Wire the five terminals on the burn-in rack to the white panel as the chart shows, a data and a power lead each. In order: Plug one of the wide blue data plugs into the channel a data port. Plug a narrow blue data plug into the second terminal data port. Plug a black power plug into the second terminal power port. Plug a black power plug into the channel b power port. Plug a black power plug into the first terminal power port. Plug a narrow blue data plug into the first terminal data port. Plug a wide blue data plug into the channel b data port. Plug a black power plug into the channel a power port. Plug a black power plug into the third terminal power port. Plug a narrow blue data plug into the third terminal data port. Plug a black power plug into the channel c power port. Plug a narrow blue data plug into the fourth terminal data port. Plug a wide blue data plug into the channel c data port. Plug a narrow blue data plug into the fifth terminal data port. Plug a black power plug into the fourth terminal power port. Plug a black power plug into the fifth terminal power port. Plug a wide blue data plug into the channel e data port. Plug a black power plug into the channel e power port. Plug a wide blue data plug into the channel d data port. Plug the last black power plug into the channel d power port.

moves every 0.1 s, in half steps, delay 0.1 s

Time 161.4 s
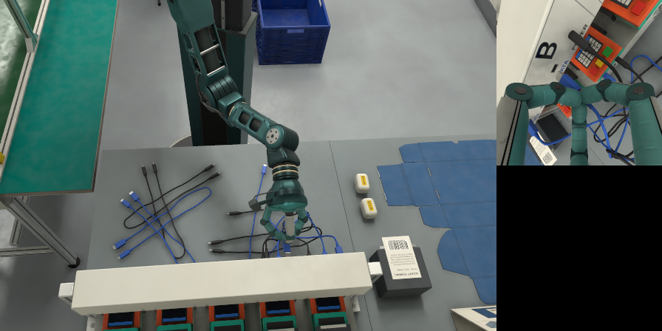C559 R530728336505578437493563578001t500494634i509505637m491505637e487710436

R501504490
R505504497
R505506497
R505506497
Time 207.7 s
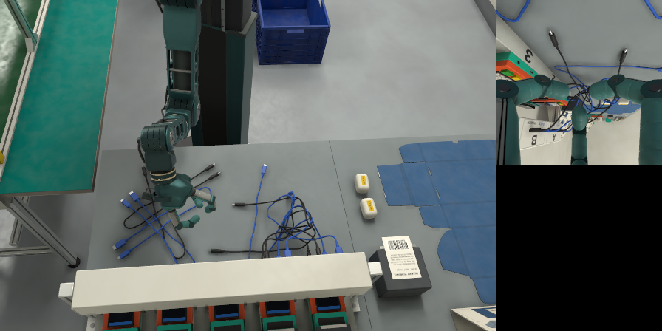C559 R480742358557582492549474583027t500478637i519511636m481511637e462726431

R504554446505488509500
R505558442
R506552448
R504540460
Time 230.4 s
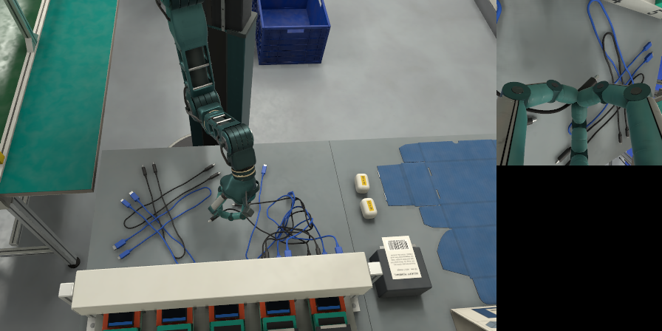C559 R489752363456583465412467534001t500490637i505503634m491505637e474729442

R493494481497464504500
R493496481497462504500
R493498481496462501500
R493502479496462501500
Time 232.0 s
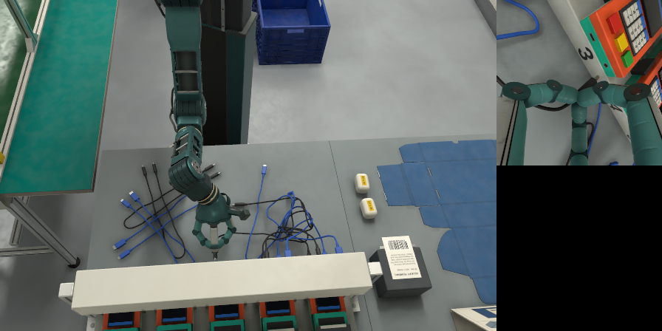C559 R488759340505578437417468454001t500490637i505503634m491505637e467726432

hold
Ri496498497
hold
R502500498
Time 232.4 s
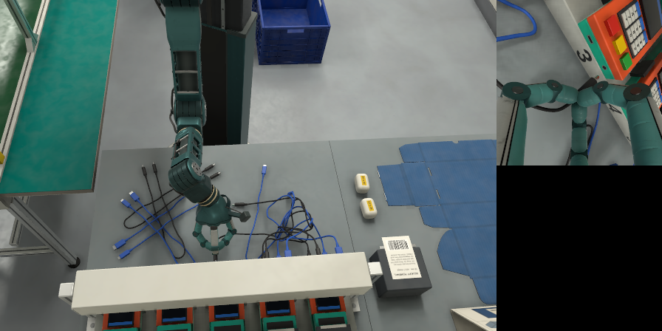C559 R487759340505578437417469454001t500490637i505503634m491505637e467726432

R506496489
R511494481
R506498485500502500500
R499504490
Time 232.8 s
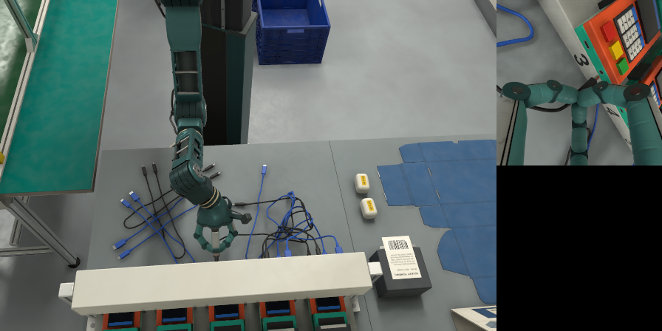C559 R489758338505578437417469455001t500490637i505503634m491505637e467725429

R495506495
R495506495
R495506495
R497506495
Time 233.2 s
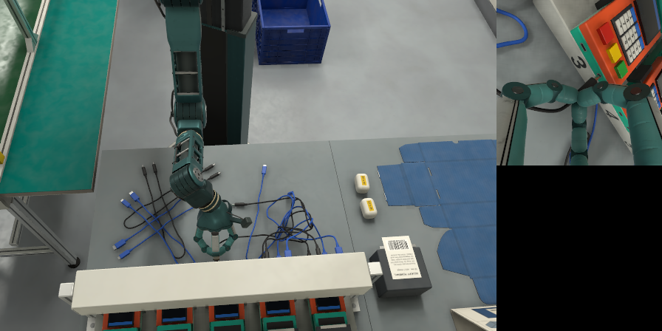C559 R488760336504578437416469455001t500490637i505503634m491505637e467725429

R499502496
R501496494
R501492492
R501494490i495497497m509495493
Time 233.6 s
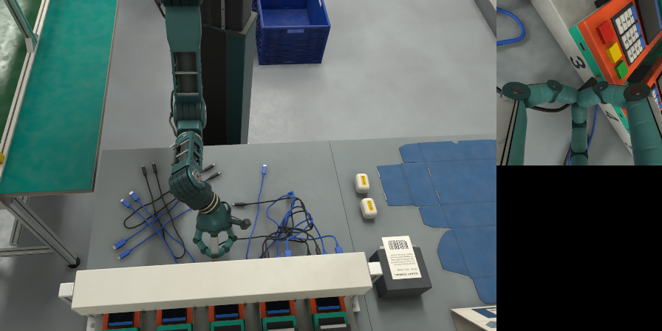C559 R488760336504578437416469455001t500490637i505503634m491505637e467725428

R501496490i494497496m510494492
Rt500509494i493496495m511494491
Rm512493491
hold
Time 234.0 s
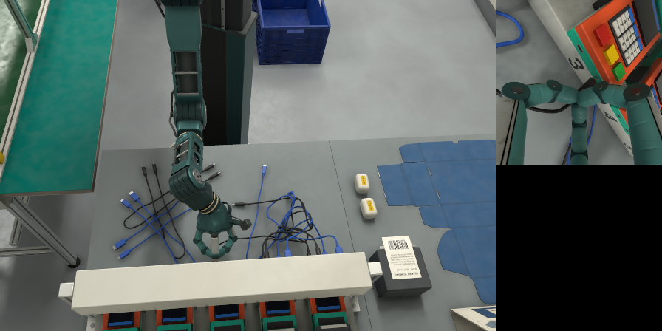C559 R488759336504578438416469455001t500490637i505503634m491505637e467724427

hold
R499494490
R500492486
R499492480
R500494474
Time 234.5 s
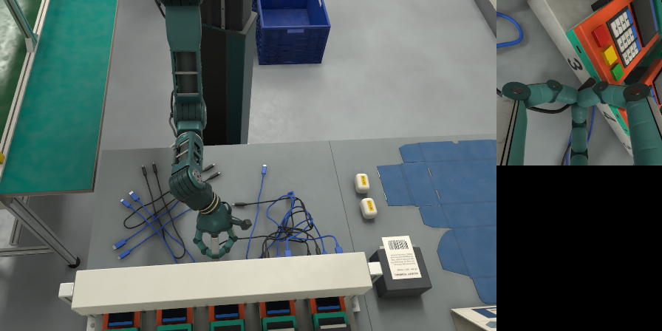C559 R488759335504578438416469455001t500490637i505503634m491505637e467724426

R500496472
R500496472
hold
R500498474
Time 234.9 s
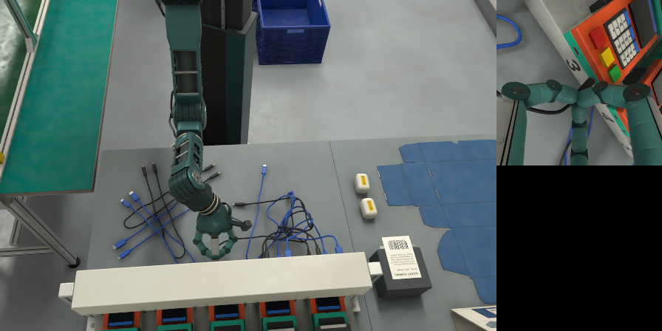C559 R488758335505579439416469454001t500490637i505503634m491505637e467723425

R501500482
R499504490
R501504496
R500504502
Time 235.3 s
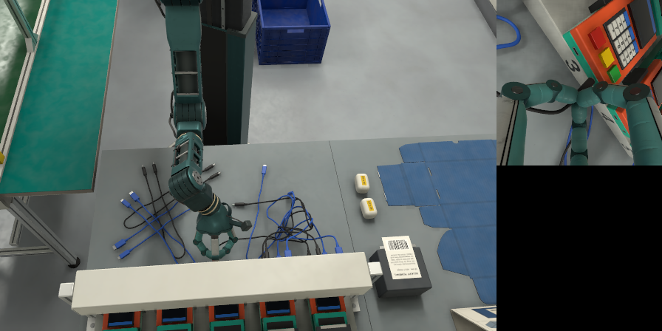C559 R488759334504578438416469455001t500490637i505503634m491505637e467724427

R500502502
hold
Rt500507495i496498497m509495493
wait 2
R500500502t500502497i500500499m504498495
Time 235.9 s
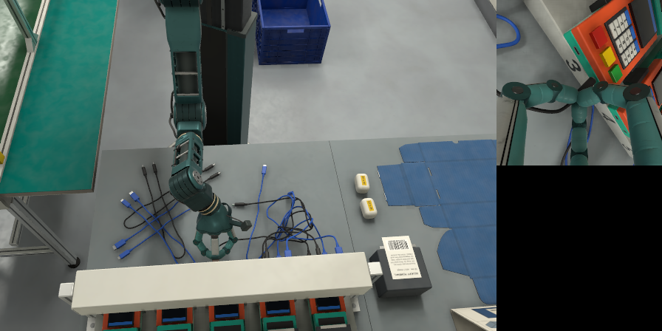C559 R488759335504578437416469455001t500490637i505503634m491505637e467724427

Rt500494499i508505501m496502498
Rt500489500i513508502m491505499
Rt500488501i513507503m490506501
Rt500493500
hold
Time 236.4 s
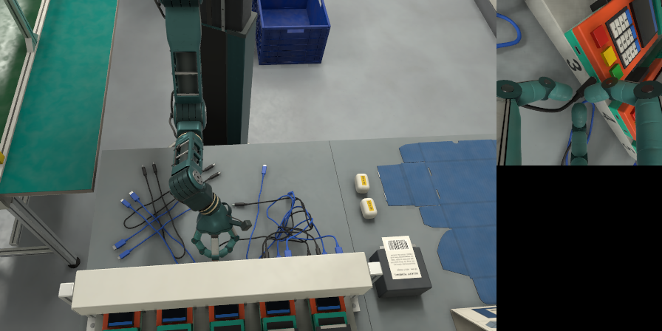C559 R488759335504578437416469455024t500479637i517510636m483510636e467724427

Rm499501500
hold
R499494506
R498486512
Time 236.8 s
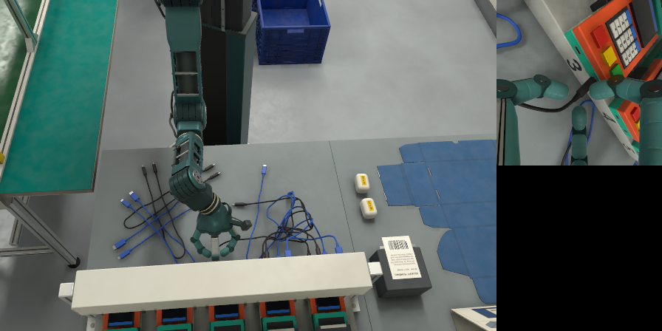C559 R488759335504578437416469455028t500478636i519511637m481511637e467724428

R497476520
R498468524
R499476518
hold
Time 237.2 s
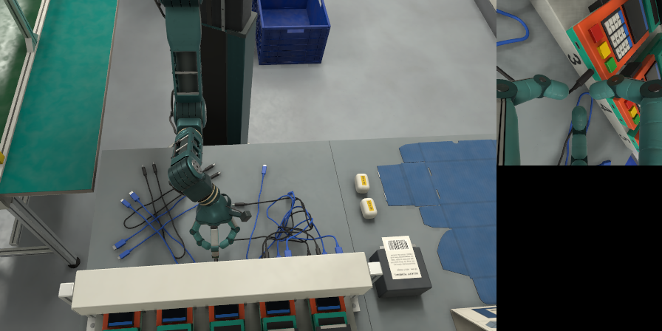C559 R488753340504578437416469455028t500478636i519511637m481511637e467725430

hold
hold
R499518490500498500500t500503501i497499500m503498500
R499534482t500502500i498499499m503499499
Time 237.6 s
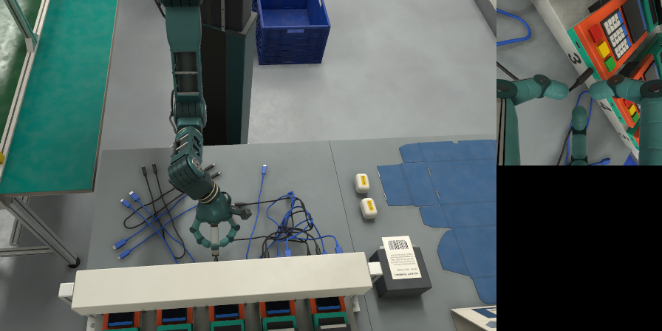C559 R488755339505578437417469455027t500478636i519511637m481511637e467725429

R499534480500498500500t500504498i494497497m506497497
R501524482t500501499i499499499m501499499
R500512488t500503499i496498498m504498498
R501506494t500500501i501501501m498501501
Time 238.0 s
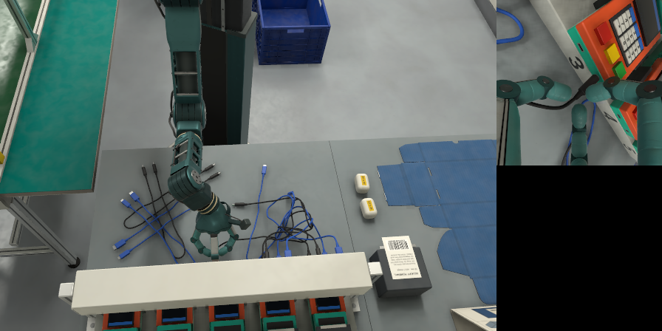C559 R488760335505578437417469454019t500481635i515509635m485509635e467724427

R500502498
Ri502501502m498501502
hold
hold
Rt500505500i496498500m504498500
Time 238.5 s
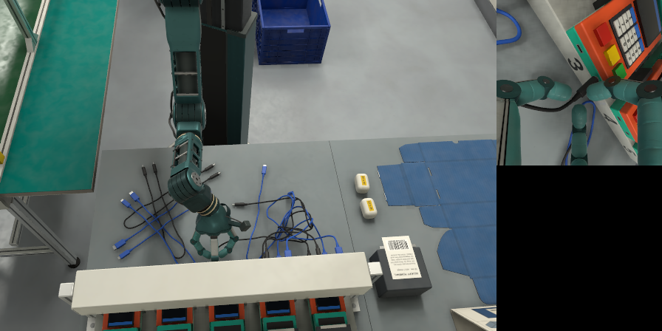C559 R488760335505578437417469454021t500481636i516509636m484509637e467724427

Rm505497500
Rt500505500i500500499
Rt500504500i501501500m505497500
Rt500499500m505497500
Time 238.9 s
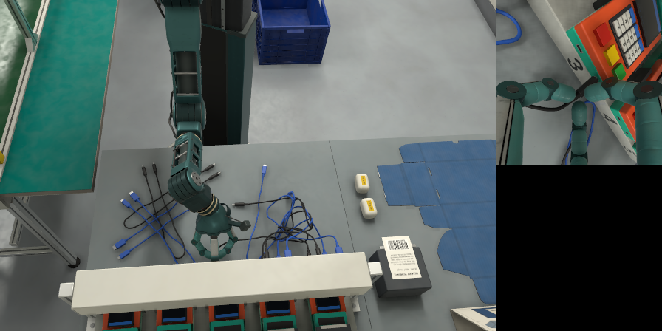C559 R488760335505578437417469454012t500487636i515508636m489507637e467724427

hold
Rm505497499
Rm505497499
Rt500501500i499499500m501499499
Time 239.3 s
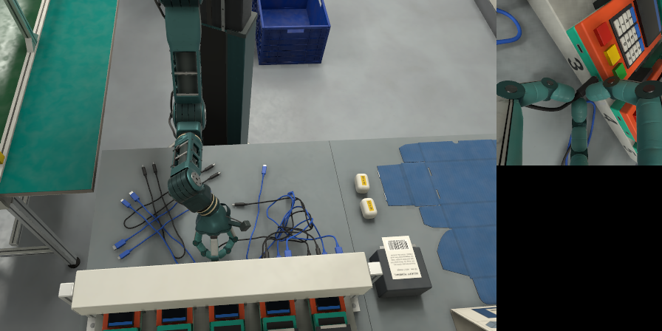C559 R488760335505578437417469454010t500485636i515509637m493504637e467724427

Rt500504498i495497497m504498496
Rt500505497i493496496m505497495
Rt500504498i496497498m504498497
hold
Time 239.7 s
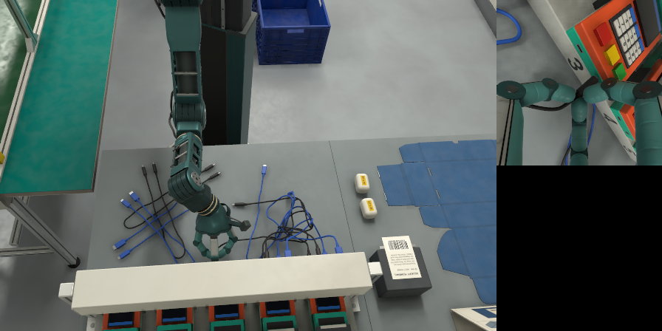C559 R488760335505578437417469454007t500486636i512507634m494504636e467724427

hold
Rm503498497
Rt500500499i501501501m498501499
Rt500497500i504502502m492504500
Rt500495500i505503502m490506500
Ri505503502
hold
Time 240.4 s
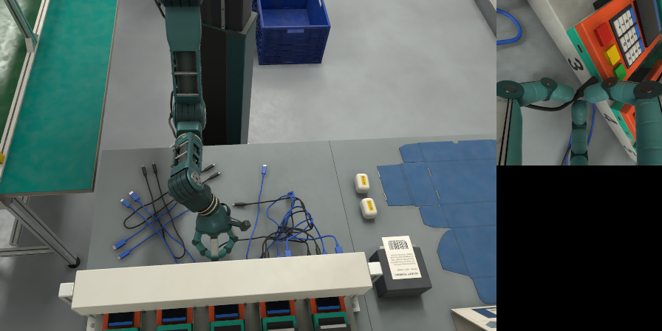C559 R488760335505578437417469454017t500482636i515509636m486508636e467724427

Ri501501501m498501501
hold
hold
Ri499500500
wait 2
R500502500
R500504500
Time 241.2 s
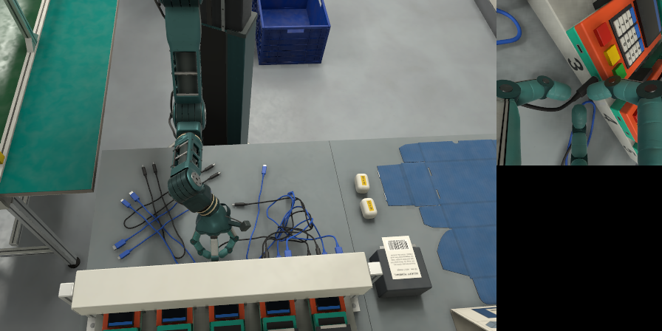C559 R488760335505578437417469454022t500481636i516509637m483510637e467724427

R500506500
hold
hold
Rt500502500m502499500
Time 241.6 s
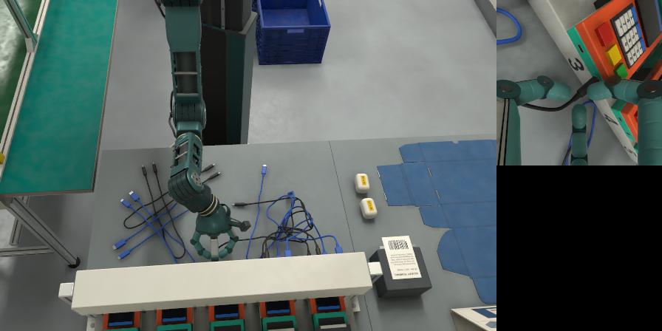C559 R488761335505578437417469454022t500481636i517510637m483510637e467724427

Rt500505500m505497500
hold
Rt500504500m505497500
Rt500504500m505497500
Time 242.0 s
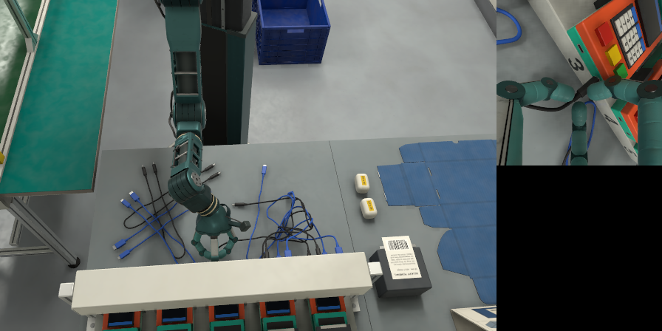C559 R488761335505578437417469454015t500485637i517510637m488507637e467724427

Rt500499500m505497500
Rm505497500
Rm505497500
Rt500501499i498499499m502499498
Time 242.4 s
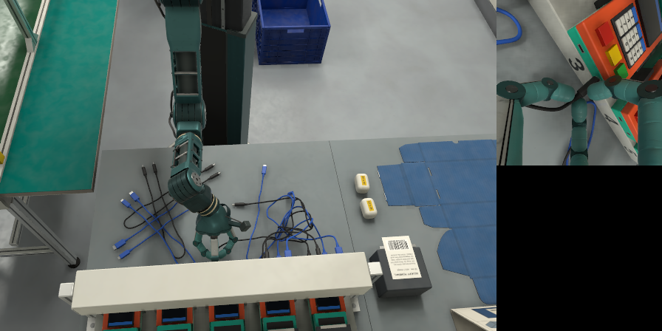C559 R488761335505578437417469454012t500485637i517510637m493504638e467724427

Rt500504498i495497497m504498496
hold
Rt500504498
hold
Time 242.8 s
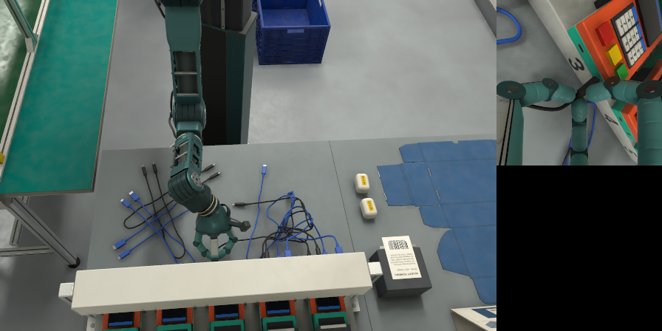C559 R488761335505578437417469454009t500486636i515508634m493504636e467724427

Rm504498497
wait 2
R501494494
R503488490
R503488490
Rt500504498i498499499m505497496
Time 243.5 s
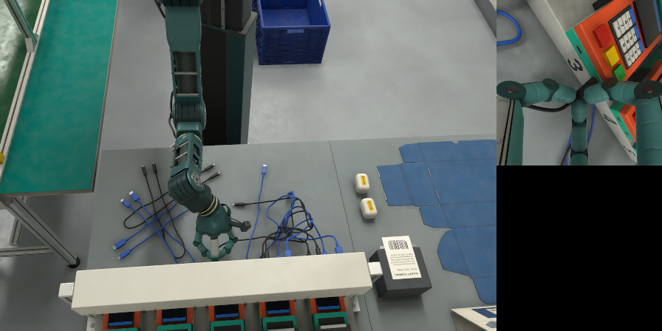C559 R488760334505578438417469454008t500486636i512507634m493504636e467724426

Ri498499499m506496495
Rt500505498i497498499m507496495
Rt500505497i497498498m508495494
Rt500506497i496498498
Ri496497498m510494493
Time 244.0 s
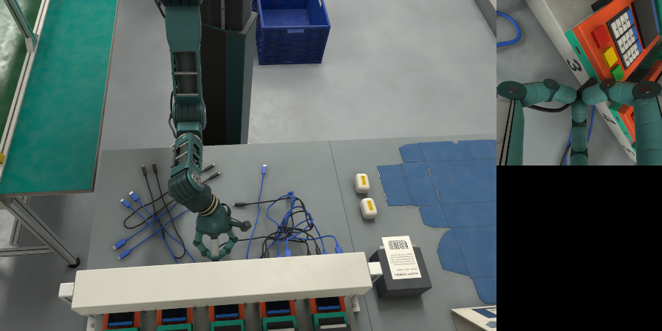C559 R488760334505578438417469454006t500487635i511506633m493504636e467724426

R502496486t500507496i496497498m510494492
R503496478i495497498m511494492
R504496474
R504498476
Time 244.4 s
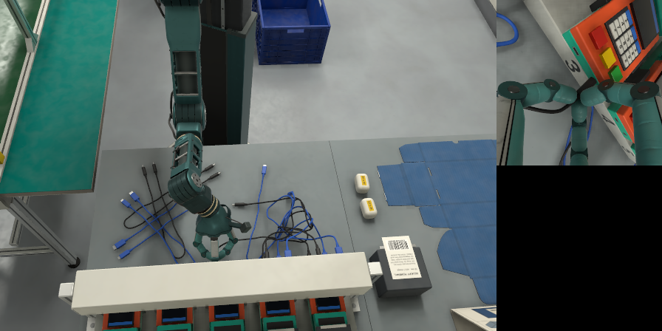C559 R488760333505579438417469454004t500488635i508505632m492505637e467723425

R503496478t500508496m513493491
hold
R502494488
R503496496
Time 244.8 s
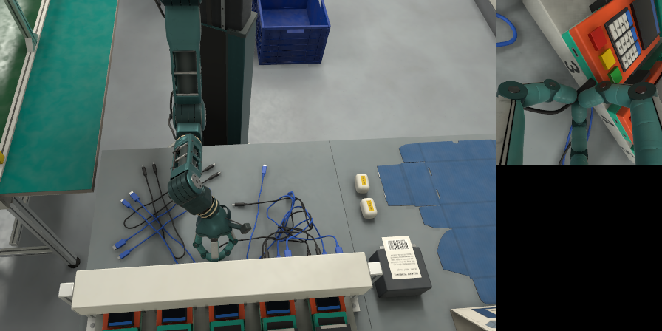C559 R488760333505578438417469454003t500488636i507504631m492505638e467723425

R501496504t500508495i497498499m514492490
R501496508
hold
R501498506t500508495i496498497m514492488
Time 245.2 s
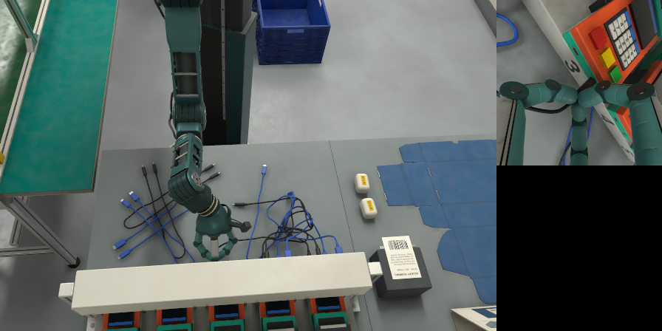C559 R488759334505578437417469454002t500489636i507504632m492505639e467724426

hold
hold
R499500504t500508495
R500498502t500504497i499500499m509495491
R499494506t500496499i506504502m499501495
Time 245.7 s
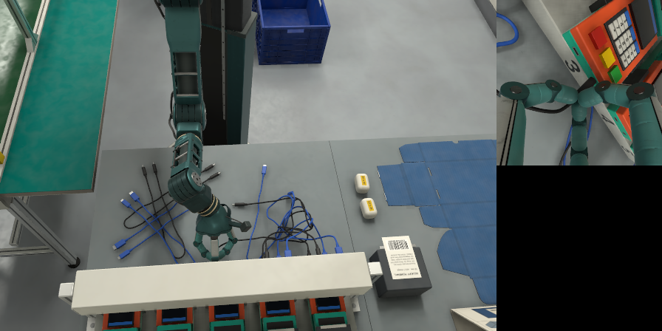C559 R488759334505578437417469454002t500489636i507504632m492505639e467724426

R498486514t500490500i511507504m490506497
R496474524t500489501i511507504m488507499
R496466526t500492501m490506501
R500476516
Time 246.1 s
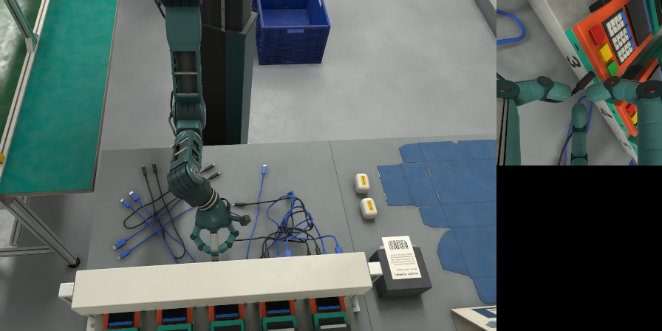C559 R488754338505578437417469454025t500478637i518510636m482510636e467725429

Rm499501500
R500500500
Rt500501500
R497498504t500498500i503501500m498501500
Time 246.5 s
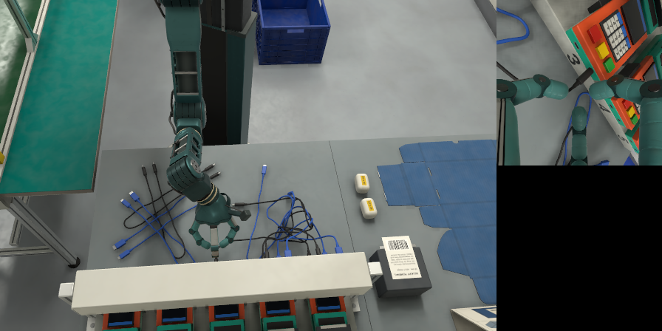C559 R488753339505578437417469454028t500477636i519511637m481511636e467725429

R496484516t500492500i507504500m493504500
R487470530498502500500t500488504i512507505m489507505
R464470539496514499500t500487509i514508511m486508511
R442480540492526499500t500490510
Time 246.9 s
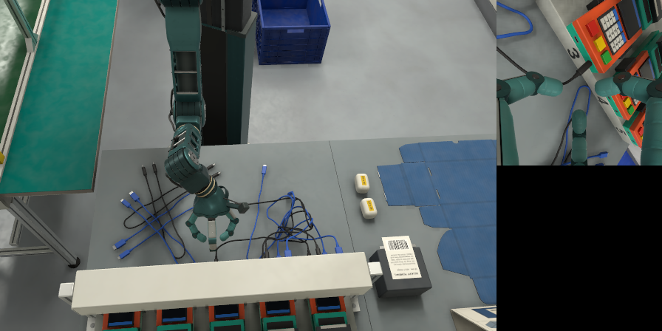C559 R484748344503577436415468458052t500466641i530517642m470517642e466727433

R430492534494532499500t500494506i505503505
R431500526500534500500
R434504521502536498500t500499501
R437506517502536498500
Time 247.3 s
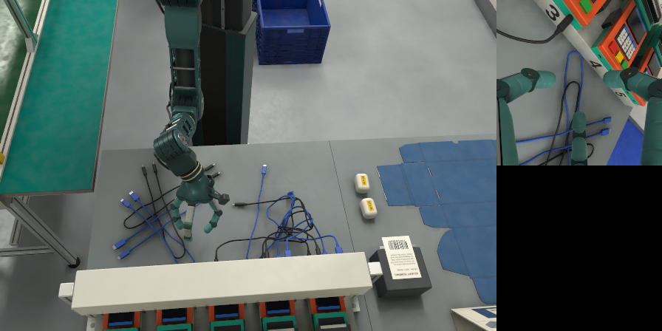C559 R469748351488576436407469481064t500460647i535520647m465520647e463729442

R439508515504534499500
R441506516504534499500
R441506517503534496500
R441508517503534496500
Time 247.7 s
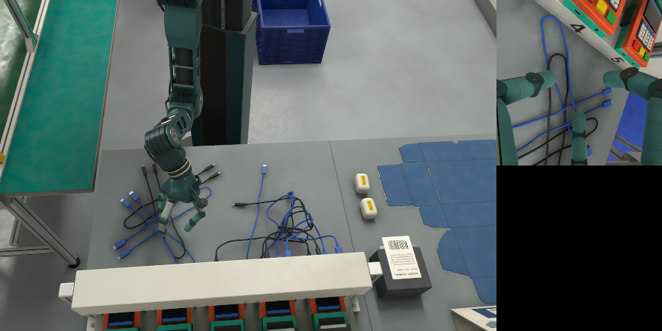C559 R455749354474578443404471504064t500460648i535520647m465520647e462730446

R439508515505534497500
R437508513505536497500
R436512509505534497500
R437520501507532497500
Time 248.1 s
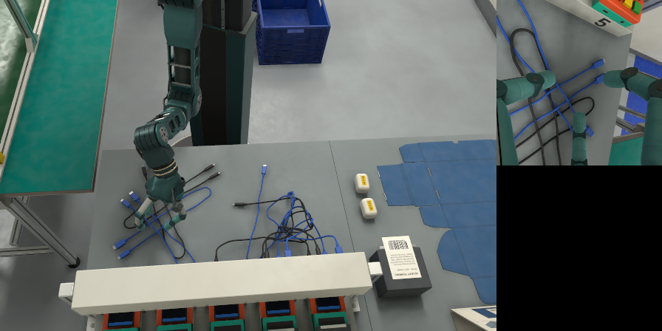C559 R444751358464580452407473525064t500460648i535520647m465520647e461730446

R446530484511526496500
R462538468513518496500
R481536463509508497500
R497528467
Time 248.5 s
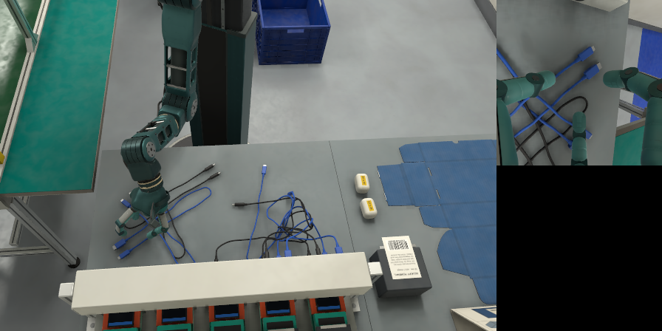C559 R433759353460585466411474538064t500460648i535520647m465520647e458728439

R503516480500500500500
hold
hold
hold
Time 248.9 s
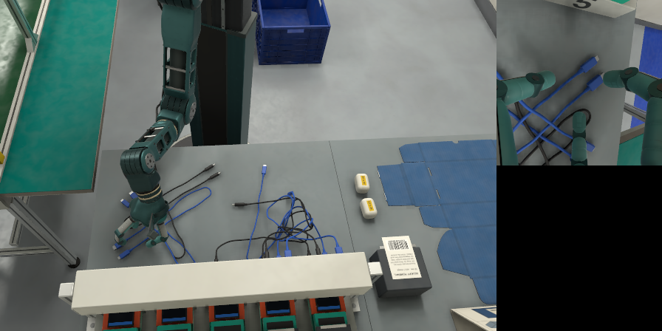C559 R433761350460585466411473538064t500460648i535520647m465520647e458728437

R491500478493500493500
R482500457486502488500
R475498448482502485500
R479502450482500485500
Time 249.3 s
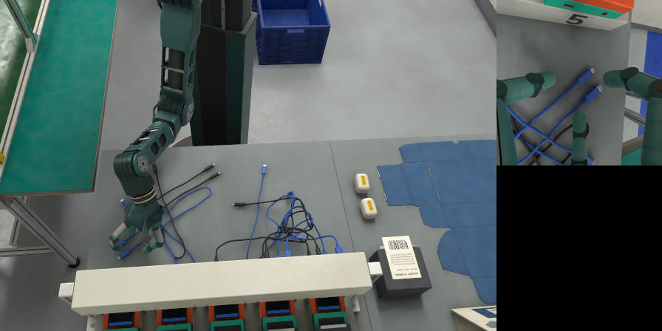C559 R430761343466584459410483541064t500460648i535520647m465520647e455726434

R486514470487500490500
R493528493
R490522513
R482508524
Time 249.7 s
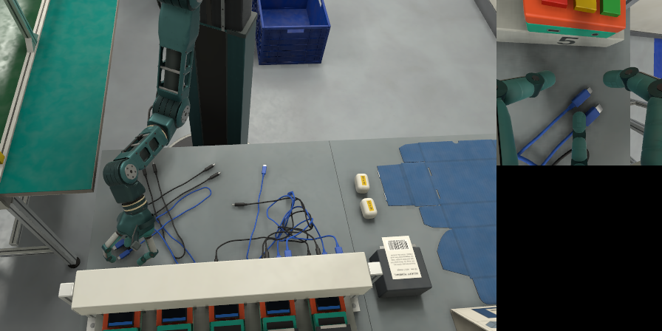C559 R428765340469584454410489542064t500460648i535520647m465520647e453726434

R477500529
R476500527
R485500518
hold
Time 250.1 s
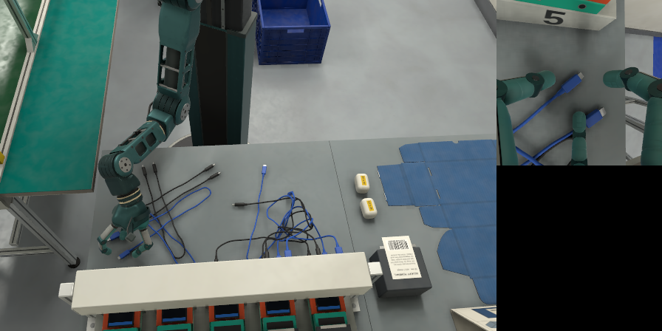C559 R424765345469583454410490542064t500460648i535520647m465520647e453727437

R500500500
hold
Rt500501498i499499498m501499498
R502502498502500502500t500505493i494496490m506496490
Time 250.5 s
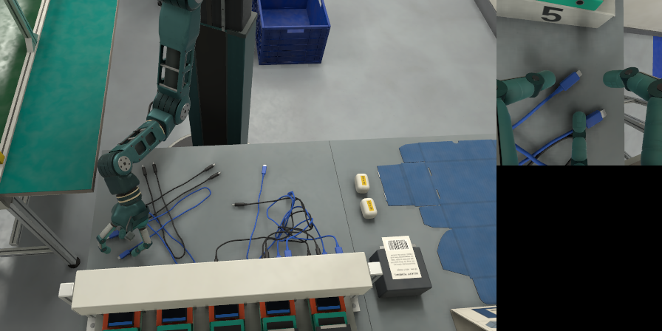C559 R424765345469583454410489542063t500460647i534520646m465520647e453727437

R503502496505500505500t500512489i490494490m510494489
R505502495505502505500i490494492m510494492
R507502495505502505500i491495497m509495497
R505504497505500505500t500503499i495497499m509495499
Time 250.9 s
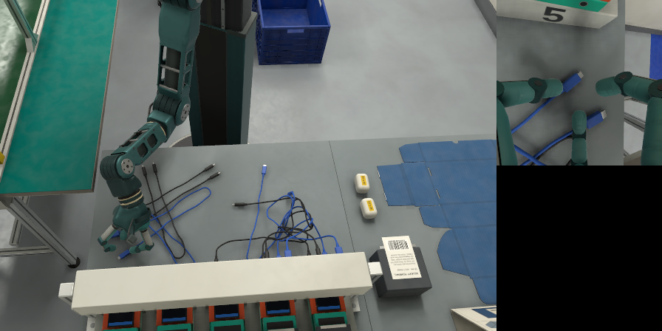C559 R424765344466584458411485542038t500472636i523513636m477513637e453727436

R505502497507500505500t500502500i496498500m504497500
R505502497507500505500t500503500i496498500m504498500
R507502495505500505500t500504500i496498500
R507504495505500505500t500504500m502499500
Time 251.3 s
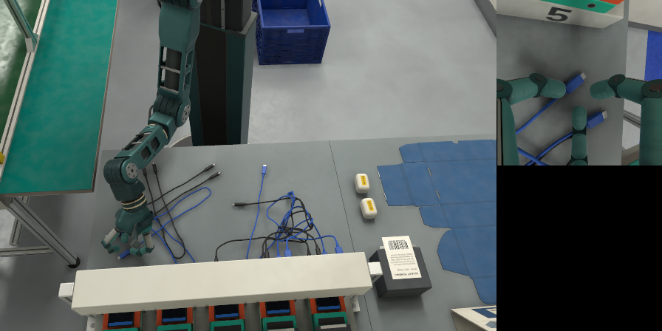C559 R425766343463585462411480541028t500475636i518510636m482510636e454726434

R505502495505502505500t500502500i499500500
R505502497505502505500t500503499i497498498m504498498
R505504497505500505500t500503500i499500500m501500500
R505510497506500503500t500502499i497498499m503498499
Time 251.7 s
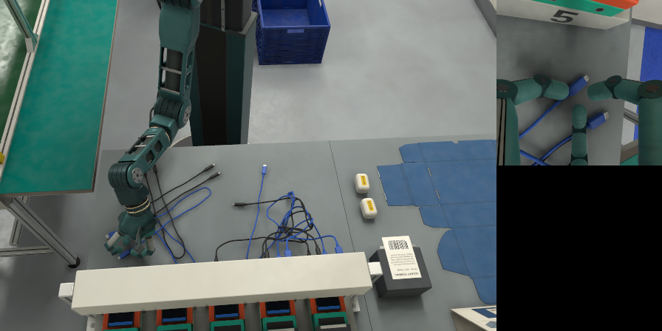C559 R426767343460585465412475541022t500478636i516509635m485509636e454725432

R502518498502500502500t500500501i501500501m499501501
R500522500t500501501
R500518502t500501501
R500508500
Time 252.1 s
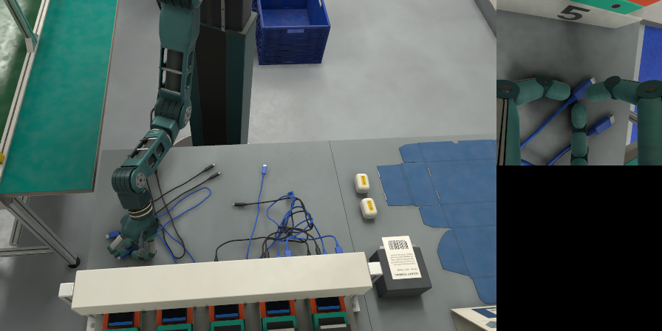C559 R427770342459584466412473540021t500480637i516509636m484509636e455725431

Rt500501500
hold
Rm499501501
Rt500502500i499499501m500500501
Rt500505500i496498501m504498501
Ri496498500
